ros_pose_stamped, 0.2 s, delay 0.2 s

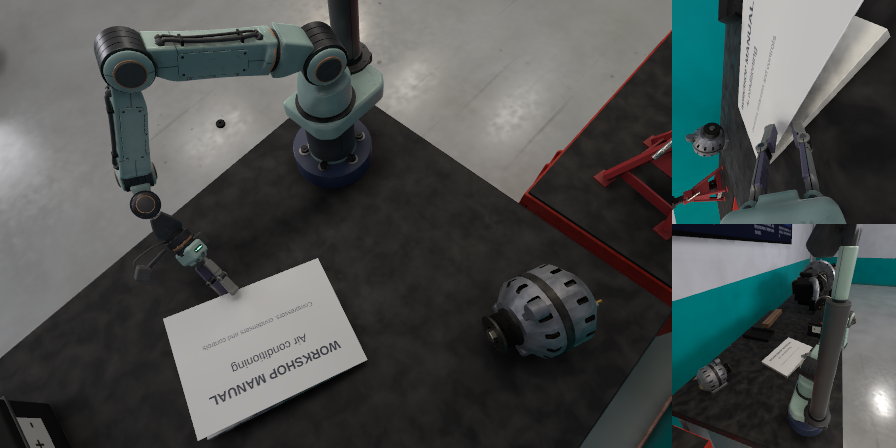R 85 -365 57, 80 -1 -60, -52 -51 -69, 20. Camera 439 -350 801, -36 26 -90, 71 70 -8
pose: {position: {x: 0.0852, y: -0.3652, z: 0.0569}, orientation: {x: -0.776, y: 0.446, z: -0.388, w: 0.219}}
gripper: {position: 0.0200}

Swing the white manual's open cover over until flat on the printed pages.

pose: {position: {x: 0.0768, y: -0.3650, z: 0.0324}, orientation: {x: -0.763, y: 0.485, z: -0.365, w: 0.220}}
gripper: {position: 0.0199}
